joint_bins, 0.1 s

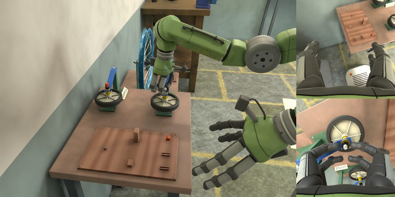R joints 9 -18 69 55 45 -128 -38, 499 -267 854, 7 -3 -100, 27 96 0, 24, tips 18 -21 131, 18 19 131, -18 13 128, -18 -14 128. L joints -14 -67 37 140 21 -76 107, 341 134 957, 69 -17 -70, -28 -96 -5, 126, tips 18 74 147, 18 -74 147, -18 -74 147, -18 74 147. Torso joints 706. Base. Camera 420 490 1333, 14 -82 -56, -99 -17 -1

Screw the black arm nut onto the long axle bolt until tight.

128 128 128 128 128 128 128 52 128 128 128 128 128 128 128 128 128 128 128 128 128 128 128 128 128 128 128 255 128 128 128 128 128 128 128 128 128 128 128 128 128 128 128 128
